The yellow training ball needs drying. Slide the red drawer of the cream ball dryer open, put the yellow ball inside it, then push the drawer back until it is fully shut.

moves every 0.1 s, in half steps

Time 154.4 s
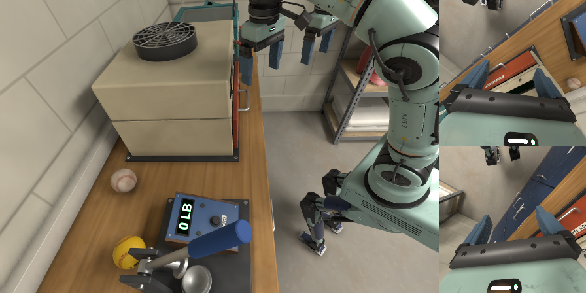C547 R568586428500600500425500434094e641542423 L518572384500600500425500434094e570540337

hold
R488506498498504502500 L497506484501492504500
R471516495495512509486 L493514459500482512500
R450526492492522513500 L485522431499470520500
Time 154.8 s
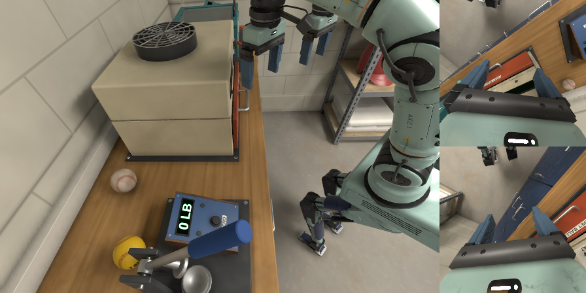C547 R565587427497600499422497437080e640542423 L517574380496600500429497430094e572539335

R438532490491528518487 L474526415500464524490
R431536489489530518500 L464528411500460526500
R427536489489530520488 L453530410500460528500
R427536489487530520500 L448530413500460528500
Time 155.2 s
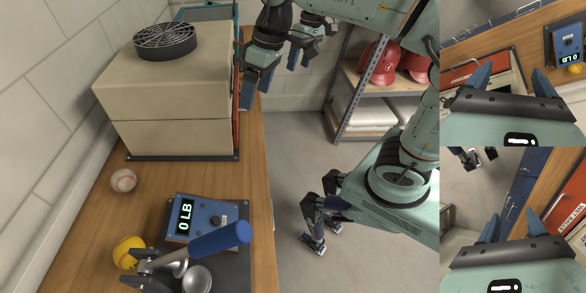C547 R553593425486599493414484452055e636544423 L511579365480598497449487415084e582536326

R430536491489530520487 L444528414500462528500
R430536491487530520500 L440528414500462528500
R430536491489528520490 L436528417498462529500
R427534489489530520500 L433528424498460527500
